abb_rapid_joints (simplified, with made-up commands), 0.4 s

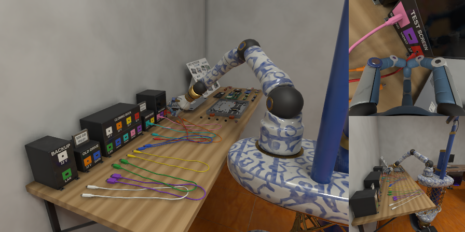R joints 60 59 34 86 43 8 -32, 658 -312 41, 74 0 -68, 36 -85 39, 4, tips 0 -10 134, 8 5 132, -8 6 134. Torso joints 495. Base. Camera 42 841 494, 43 -83 -34, -89 -45 -4
MoveAbsJ [59.8,58.9,34.1,86.5,42.8,7.9,-32.1], v10, fine, tool0;
g_MoveTo 3.7;
Set_thumb [0.0,-9.9,133.5];
Set_index [8.0,4.7,131.6];
Set_middle [-8.4,6.1,133.8];
Set_torso [495.1];
Set_base [0.0,0.0,0.0];

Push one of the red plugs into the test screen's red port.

MoveAbsJ [59.2,60.1,34.1,84.8,42.7,8.2,-32.1], v20, fine, tool0;
g_MoveTo 1.0;
Set_thumb [0.0,-7.2,131.5];
Set_index [8.1,4.5,131.7];
Set_middle [-6.3,3.8,132.1];
